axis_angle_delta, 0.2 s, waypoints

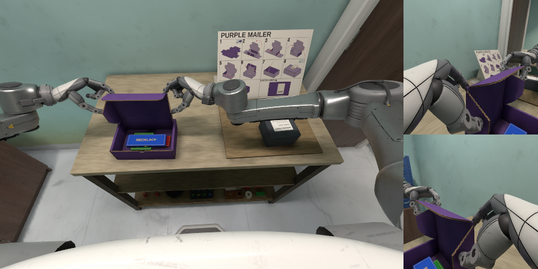R 571 89 1018, -5 73 -68, 83 41 37, 34, tips 13 16 134, 16 86 136, 7 47 80, -10 44 72. L 579 309 1017, -11 -72 -68, -80 47 -38, 34, tips 13 -16 134, 16 -86 135, 7 -47 80, -11 -44 71. Base. Head -3 56. Camera 126 -2 1472, 55 -3 -83, -5 -100 0

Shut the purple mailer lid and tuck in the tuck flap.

right position: -2.8 1.9 -0.9; rotation: -0.07 -0.90 0.43 11.8; gripper: 3.4; thumb: 0.0 0.1 0.0; index: 0.0 0.0 0.0; middle: -0.1 0.0 0.0; ring: 0.0 0.0 -0.1
left position: -2.9 -1.7 -0.8; rotation: 0.00 -0.89 -0.46 12.1; thumb: 0.0 -0.1 0.0; index: 0.0 0.0 0.0; middle: 0.0 0.0 0.0; ring: 0.0 0.0 -0.1
base: 0.1 -0.1 0.0
head: -0.6 -0.8
